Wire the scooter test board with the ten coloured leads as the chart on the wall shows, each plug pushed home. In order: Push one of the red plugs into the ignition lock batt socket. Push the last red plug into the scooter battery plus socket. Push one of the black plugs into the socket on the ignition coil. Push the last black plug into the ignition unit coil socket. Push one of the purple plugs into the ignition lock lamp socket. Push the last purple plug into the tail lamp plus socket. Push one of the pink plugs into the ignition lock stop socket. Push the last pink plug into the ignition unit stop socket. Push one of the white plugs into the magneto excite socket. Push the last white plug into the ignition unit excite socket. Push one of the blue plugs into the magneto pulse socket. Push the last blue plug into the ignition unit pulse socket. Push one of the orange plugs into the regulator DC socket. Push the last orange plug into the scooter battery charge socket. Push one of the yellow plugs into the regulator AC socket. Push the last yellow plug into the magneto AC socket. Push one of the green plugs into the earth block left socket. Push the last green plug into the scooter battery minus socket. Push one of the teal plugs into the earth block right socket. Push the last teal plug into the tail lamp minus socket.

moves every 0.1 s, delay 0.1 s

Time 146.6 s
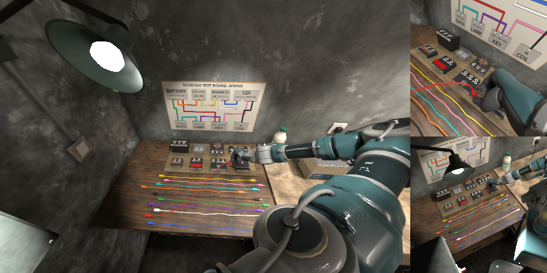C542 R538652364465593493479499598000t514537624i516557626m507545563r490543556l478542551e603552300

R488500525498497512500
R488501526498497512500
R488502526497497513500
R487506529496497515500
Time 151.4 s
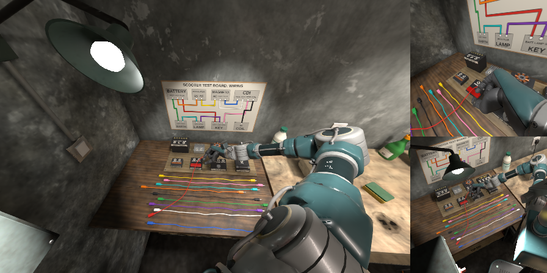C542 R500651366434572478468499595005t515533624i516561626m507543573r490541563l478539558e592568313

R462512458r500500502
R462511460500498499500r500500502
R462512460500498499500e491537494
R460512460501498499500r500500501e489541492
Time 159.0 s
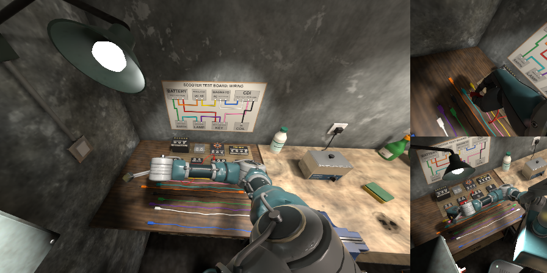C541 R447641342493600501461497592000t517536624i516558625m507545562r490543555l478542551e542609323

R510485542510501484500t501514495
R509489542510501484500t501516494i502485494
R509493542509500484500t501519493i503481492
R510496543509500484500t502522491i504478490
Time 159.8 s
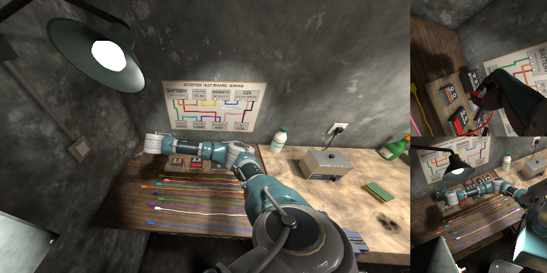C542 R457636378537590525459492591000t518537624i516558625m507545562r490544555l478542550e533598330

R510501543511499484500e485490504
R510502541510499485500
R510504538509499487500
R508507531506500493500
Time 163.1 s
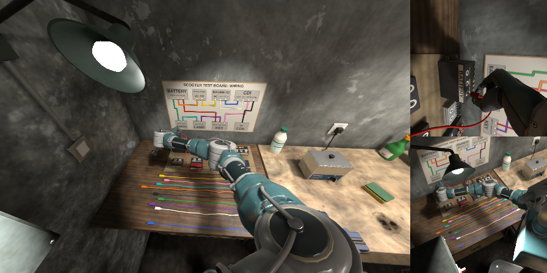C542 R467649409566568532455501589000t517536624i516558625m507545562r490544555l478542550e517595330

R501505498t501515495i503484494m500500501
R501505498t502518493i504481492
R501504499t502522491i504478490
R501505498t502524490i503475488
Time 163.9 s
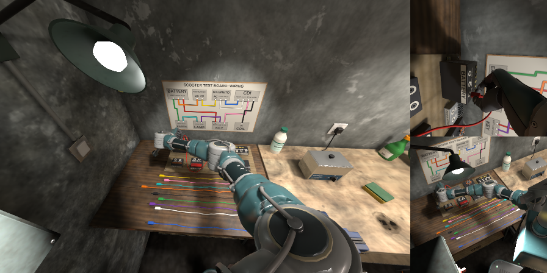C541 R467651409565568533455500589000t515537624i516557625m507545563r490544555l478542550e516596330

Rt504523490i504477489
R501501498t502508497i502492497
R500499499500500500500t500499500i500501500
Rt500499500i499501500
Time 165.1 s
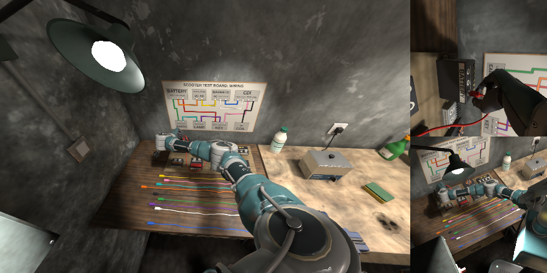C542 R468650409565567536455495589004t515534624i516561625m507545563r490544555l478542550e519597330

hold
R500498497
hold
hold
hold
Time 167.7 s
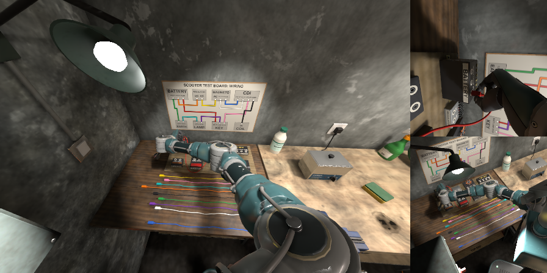C541 R468652409565566538455494589000t512540623i516560625m507545563r490543556l478541551e518597331

R503509497t506524489i505475489
R501503498499500500500t502508497i502491497
R499496498500500500500t500499500i500501500r500499500
R494488495t500499500i500501500
R490479490t500499500i500501500
R492465486500501500500
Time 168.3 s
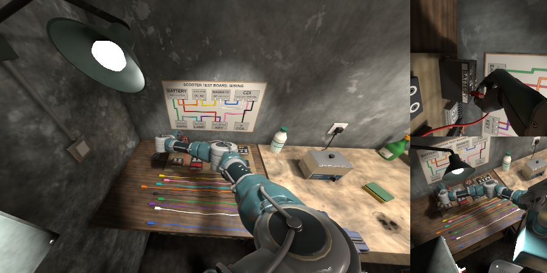C542 R467651408565566537455494589001t512537623i516562625m507545563r490542556l478541551e518597330

R502459483500503500500t501498500m500500501r500500501l500500501
R521467478500504500500t502495501m500498504r500499504l500500503e526490508
R536479471499505499500t502495501m500499503l500499503e538494506
R545490467499506499500t502496501m499499507r500499507l501498505e543499502
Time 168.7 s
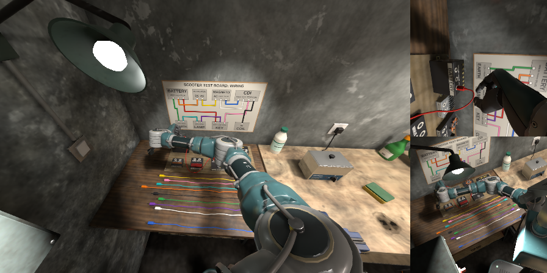C542 R471636400566566535458493591004t513534623i516562625m507544566r490541559l478541553e530592333

R545497465499507500500r500499505l500499503e542501498
R545500464499507500500m500500503r500499505l500500503
R545501464498507500500m500500502r500500502l500500502
R546501465498507499500m500500502
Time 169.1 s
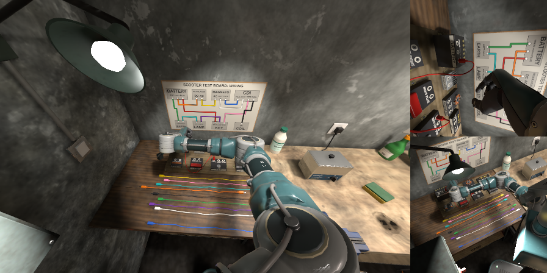C542 R489634385568567529466494594006t515532624i516562625m506543571r490540565l478540557e548593331

R546501465499507499500m500500502r500500501
R545501465499506500500m500500502l501500501e539491491
R545502465499506500500e539488490
R546506465499507500500
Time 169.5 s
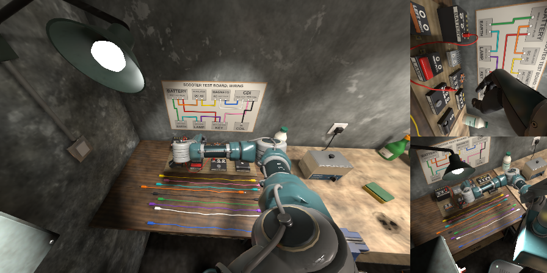C542 R508634371570568522474496597006t515531624i516562625m506543573r490540566l479540559e564589327

R545512466499507500500m500501501l500499501
R543519467498507500500
R541524469498507500500
R538528470499506500500
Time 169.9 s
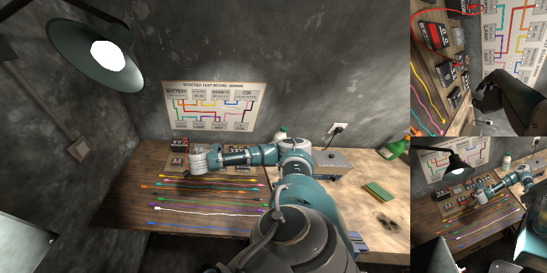C541 R524638358572568515482497598007t515531624i516562625m506544574r490540566l479539560e575586322

R536532471499506500500
R536534473499506500500
R536534473499506500500
R536533472499506500500
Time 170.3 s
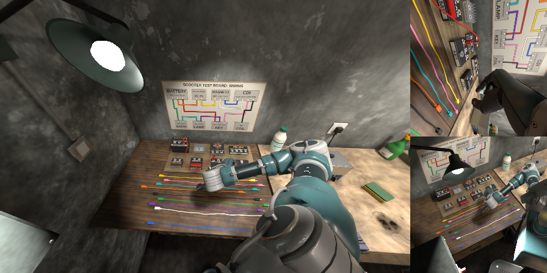C541 R543653345573569507492498600007t515531624i516562625m506544575r490540566l479539560e585584316

R536532472499506500500
R534529474500506501500
R532526476500505501500
R526521480499504500500
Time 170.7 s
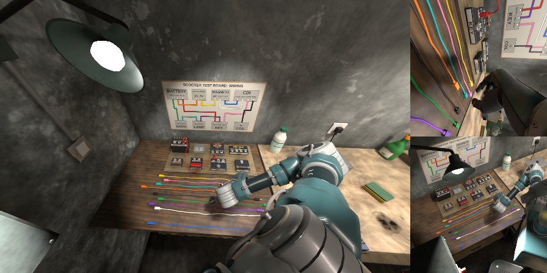C541 R557667333572569500501499600007t515531624i516562625m506544575r490540566l479539560e589583312

R520516484499503500500
R511508490
hold
hold
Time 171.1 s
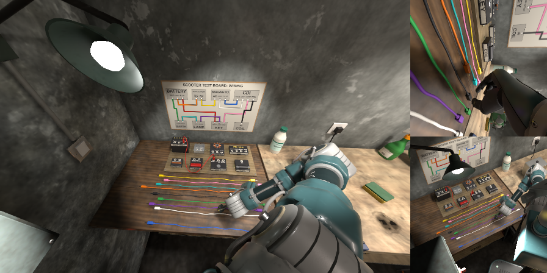C541 R564672328572569497504500600007t515531624i516562625m506544575r490540566l479539560e590583311

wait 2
R500500499
R500501500
Re497498503
hold
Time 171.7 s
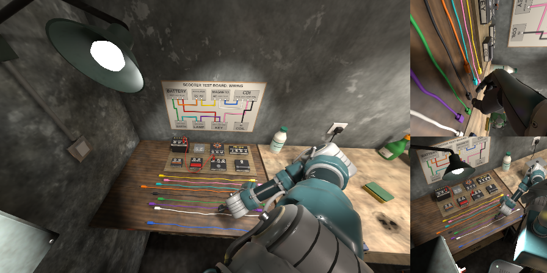C541 R565673328572569497504500600007t515531624i516562625m506544575r490540566l479539560e590582312

hold
hold
R505503498500502500500
R509508498500503500500
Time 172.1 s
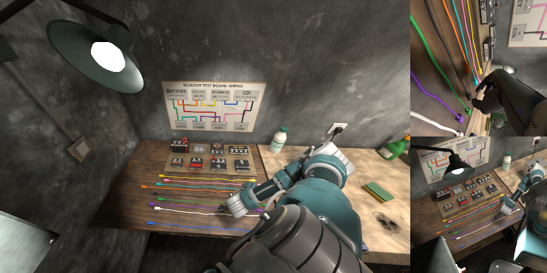C541 R565674328572569496505500600007t515531624i516562625m506544575r490540566l479539560e590583312

R508510498
R503510498
R500506499
hold
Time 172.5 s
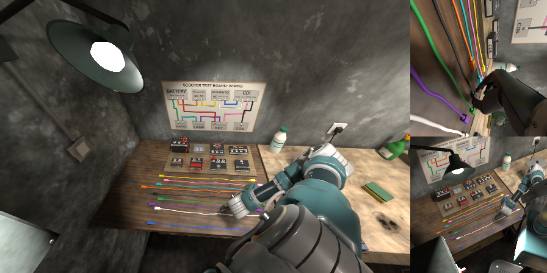C541 R567678327572569495507500600007t515531624i516562625m506544575r490540566l479539560e589584311

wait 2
Rt501504500i500497500
R500500499500501500500
Rt500504500
Rt500504500i500497500
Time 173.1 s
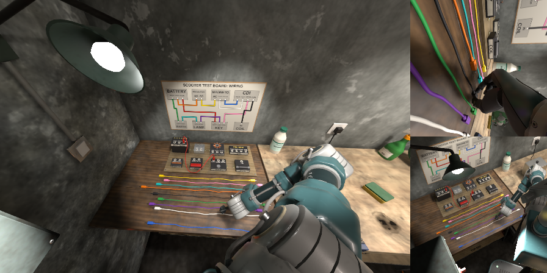C541 R567678328572569494508500600003t515534624i516560625m506544575r490540566l479539560e589584311

R500499499t501505499i501496499m500500499r500500499l500500499
Rt502517494i503484494m500500497r500500497l501501498
Rt503528487i505473487l501500497
Rt504530485i505471485m500500497r500500497l501500497
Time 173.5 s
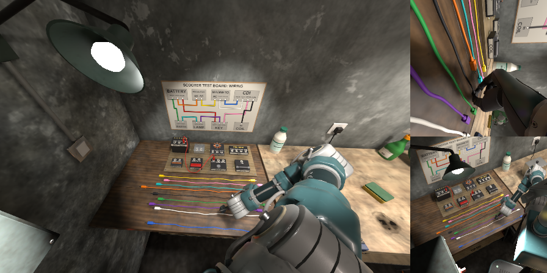C541 R568678328572569494508500600000t515537624i517558625m506544573r490540564l479539558e589584311

Rt504530485i505470484m500500497r500500497
Rm500500497r500500497l501500497
Rm500500497r500500497
Rt505529486m500500497r500500497l500500498
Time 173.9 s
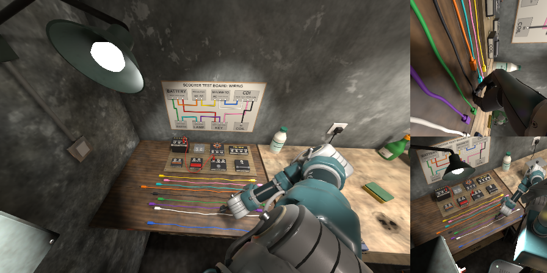C541 R568678328572569494508500600000t515538623i517559625m507544569r490540560l480539555e589584311

R500494499501499502500i505469484m500500497r500501497l500500498
R500485501501499504500
R500477503500498509500m500500497l500501498
R501473506500497514500r499501499
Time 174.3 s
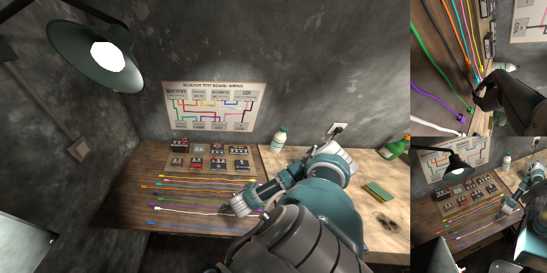C541 R567674328569572496507500600000t515538623i517558625m507544566r491541558l479539553e591581311

R502472508501496518500
R502473511501495519500m500501498r500501499l500501499
R502476514500495519500
R502479517500495519500
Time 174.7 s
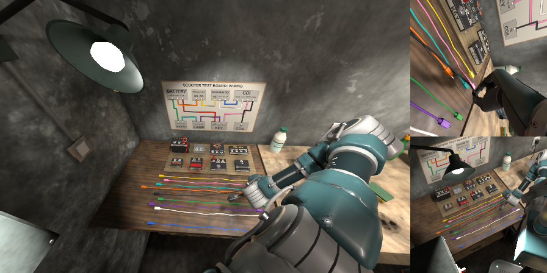C541 R567663333548588500500500600000t515538623i517558625m507545563r490542557l478541551e596559310

R502481520500496519500r499501499l500501500
R502484522499496519500
R502486524499495519500
R502488524499495519500
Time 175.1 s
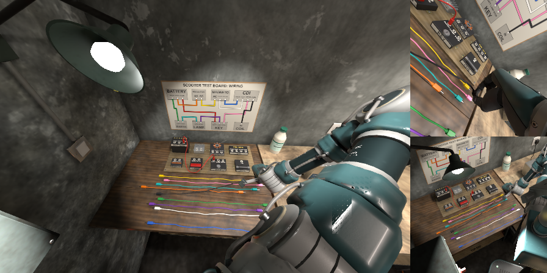C541 R568656344519598502493499600000t515538623i517558625m507545562r490542556l478542551e597535303

R502490524498495519500
R502492525498495519500
R501493523498496518500
R501495519498497515500
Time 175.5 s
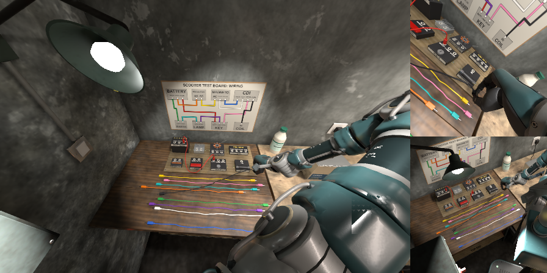C541 R568653354495600501487499599000t515538623i517558625m507545562r490542556l478542551e599533298

R501497516498497513500
R501498515498497511500
R500499515498498511500t506529486r500501500
R499500515498498511500
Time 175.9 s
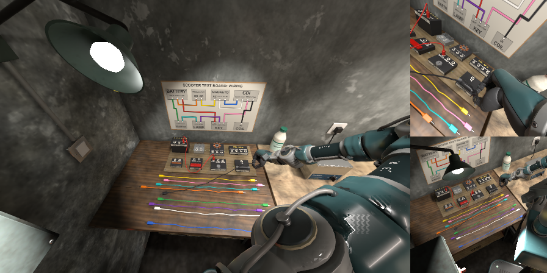C541 R568652362475597496483499599000t515538623i517558625m507545562r490543556l478542551e607544289

R499500515499497511500
R499500519498497513500e503533500
R499500524497496517500
R499501528497496519500
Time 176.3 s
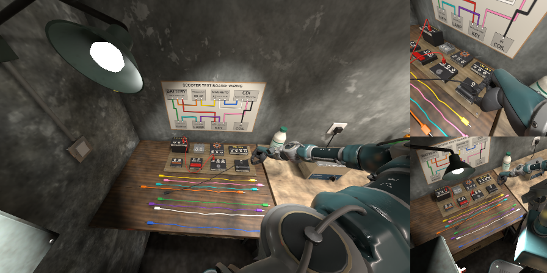C541 R568652370456590491479499598000t515538624i517558625m507545562r490543556l478542551e609558288

R499503528496496519500e480521538
R499504523496496516500e472507548
R500502519498497512500e465499552
R501502516498498510500e460501552
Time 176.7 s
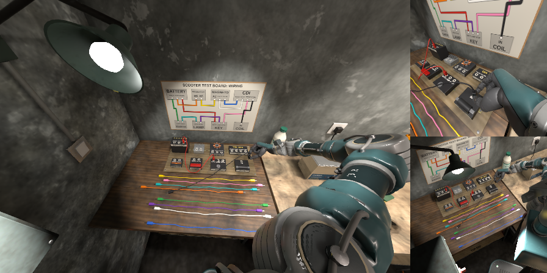C542 R567654379437576483473499596000t515538624i517558625m507545562r490543556l478542551e599563305

R500507515499499508500e457512547
R498515514e460524537
R497517509500500502500e470528523
R498510503e484520510
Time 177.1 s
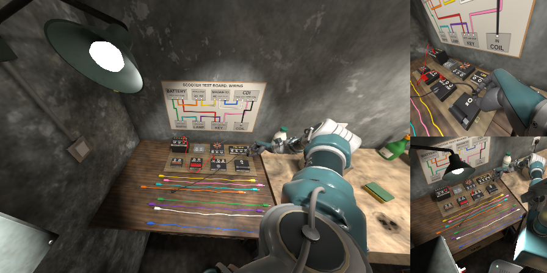C542 R567660386432571481471498596000t515538624i517558625m507545562r490543556l478542551e585569319

R499502498
hold
hold
hold
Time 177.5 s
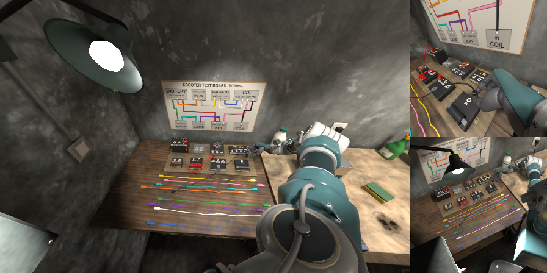C542 R567661386432571481472498596000t515538624i517558625m507545562r490543556l478542551e584571320

hold
R499497498
R499497497
hold
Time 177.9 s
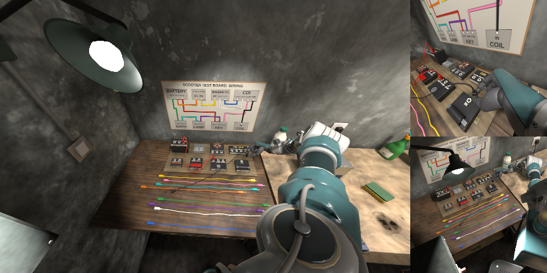C542 R567660386432571481472498596000t515538624i517558625m507545562r490543556l478542551e584570320

hold
hold
R490500495499500499500
R481502492498500499500
R481505492498500499500e503500497
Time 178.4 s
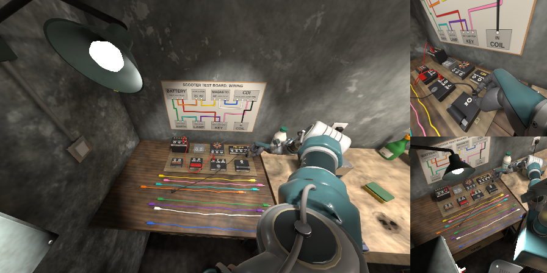C542 R566661385432571481472499596000t515538624i517558625m507545562r490543556l478542551e585569319

R487508494e499506499
R494508496499500499500e496509502
R497506498e495509502
R499505498
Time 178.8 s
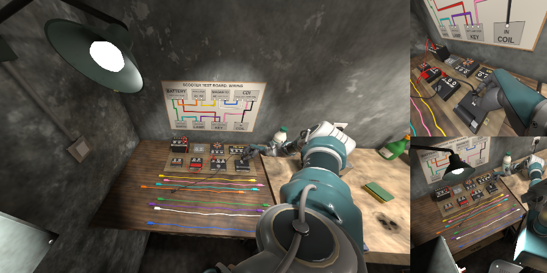C542 R560664384433571479472501596000t515538624i517558625m507545562r490543556l478542551e586570319

R499506498
hold
hold
hold
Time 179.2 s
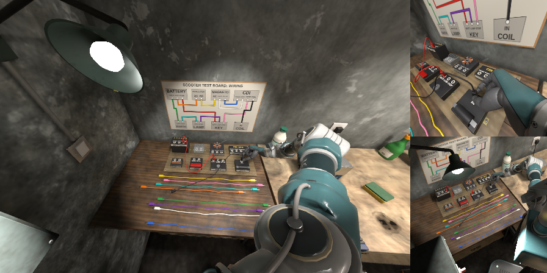C541 R560666384433571479472501596000t517538624i517558625m507545562r490543556l478542551e584572320

hold
R499504497
R499508496
R498510495
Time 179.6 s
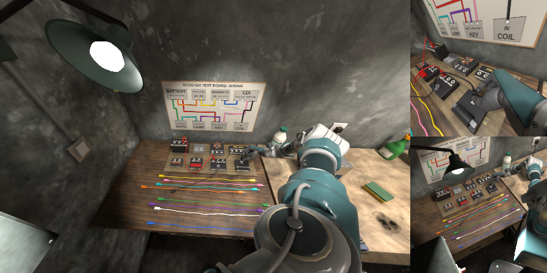C541 R560667384433571479472501596000t517538624i517558625m507545562r490543556l478542551e584573320

R497510494e497512500
R497512494e497513498
R497514493t501530485i505470484
R496514493
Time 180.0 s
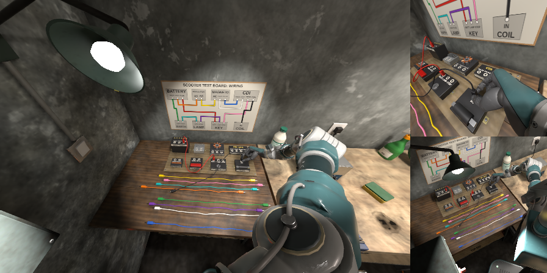C541 R561669384432571481473500596000t520538623i517558625m507545562r490543556l478542551e584576320

hold
hold
hold
hold
Re499508498
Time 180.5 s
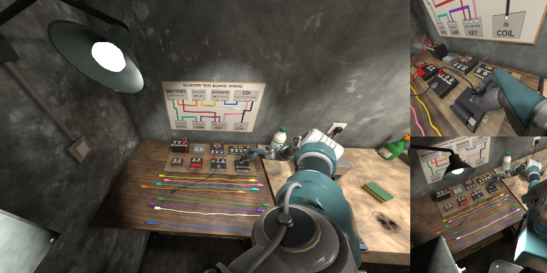C541 R561670384432571481473499596000t519538624i517558625m507545562r490543556l478542551e584576320

hold
Re502510496
hold
R495509494e502510496
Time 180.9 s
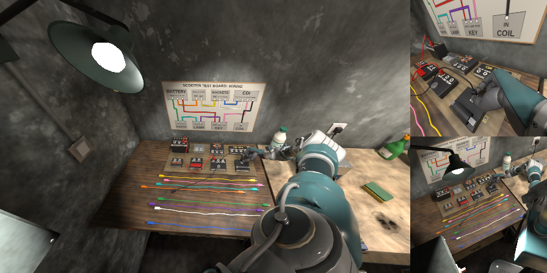C541 R561670384432571481473499596000t519538624i517558625m507545562r490543556l478542551e585577319

R495509495e501510496
Re501510495
hold
Rt500528486i504471486e500510496
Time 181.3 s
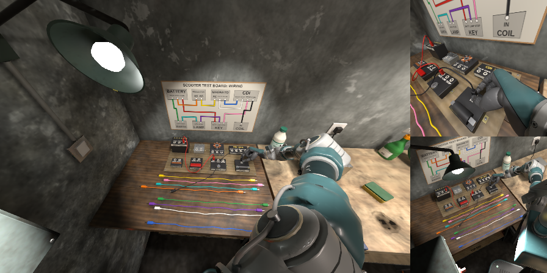C541 R561670384432571481473500596000t519538624i517558625m507545562r490543556l478542551e587578316

R496505496499499499500t500514495i502485495
R498499497500500500500t500501500i500501500
R502491499t500499500
R508482501t500499500
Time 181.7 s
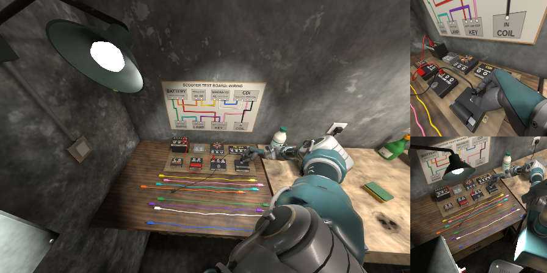C542 R561669383432571481473500596001t519537624i517560625m507545562r490543556l478542551e589577314

R509469501500499500500i500499499
R504458498500497500500
R487460491501494500500t498498500i499500500m500499504r500498503l501498502
R467470484501491500500t497497500i499500501m500498507r500499503l501497503
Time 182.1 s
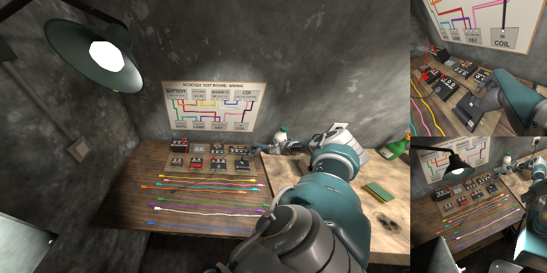C542 R563658384433571479471500596001t519536624i517559624m507545562r490543556l478542551e592569312

R454483478500491499500i499501501m500499508r500498507l500498505
R450492477500491499500t498499500m500500504r500499505l500499504
R448498476500492500500m499501504r500500504
R448500476500493500500r500500502l501500502
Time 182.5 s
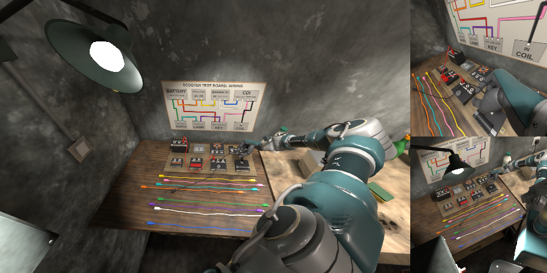C542 R547650376437572472459500591004t516533624i516560625m507544570r490541563l478539556e596560310

R449500475500495499500m500500502r500500502l501500502
R448500475501496499500m500500502
R448502475501497500500r500499501l500500501
R449505475500498500500m500500501r500499501l500500501
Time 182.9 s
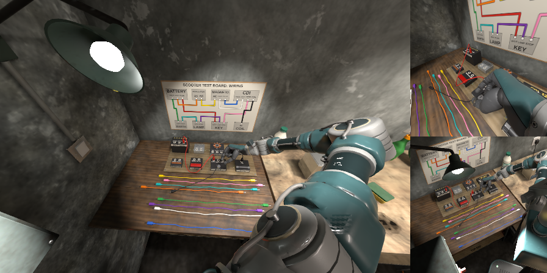C542 R525650366440573467452500588004t516533624i516561625m506544573r490541565l479539558e596559310

R450510475500500499500
R451513476
R451516477501503500500
R451518477501504500500
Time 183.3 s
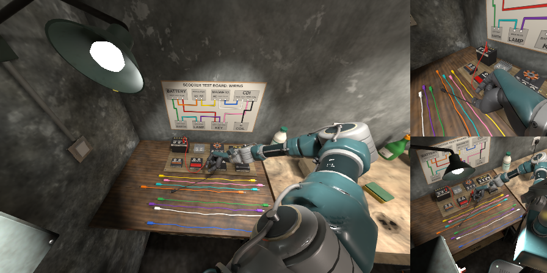C542 R501655355440573467451500587004t516533624i516561625m506544574r490540566l478539559e591569314

R452521475500505499500
R454522476500506499500
R458523477500507499500
R461521479501507500500
